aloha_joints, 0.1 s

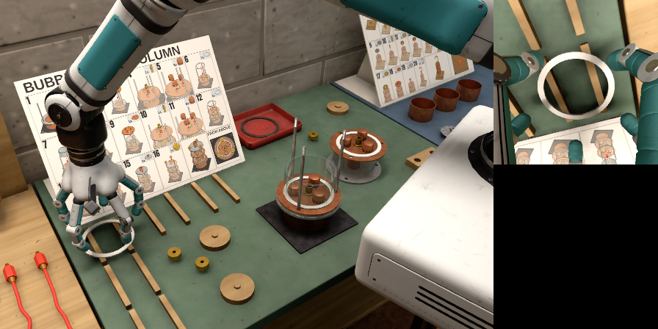R joints -19 64 74 0 43 18, 661 209 55, -1 0 -100, 100 1 -1, 108, tips 0 -62 147, 59 -19 146, 36 50 146, -36 50 146, -59 -19 147. Torso joints 813. Base. Camera 38 544 679, 51 -62 -60, -77 -64 0
[-0.333, 1.115, 1.287, 0.003, 0.743, 0.319, 0.68, 0.000, -0.062, 0.147, 0.059, -0.019, 0.146, 0.036, 0.050, 0.146, -0.036, 0.050, 0.146, -0.059, -0.019, 0.147, 0.813, 0.000, 0.000, 0.000]

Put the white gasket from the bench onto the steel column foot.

[-0.335, 1.147, 1.274, -0.005, 0.719, 0.326, 0.69, 0.000, -0.062, 0.146, 0.059, -0.019, 0.146, 0.037, 0.051, 0.146, -0.036, 0.050, 0.146, -0.060, -0.020, 0.147, 0.814, 0.000, 0.000, 0.000]
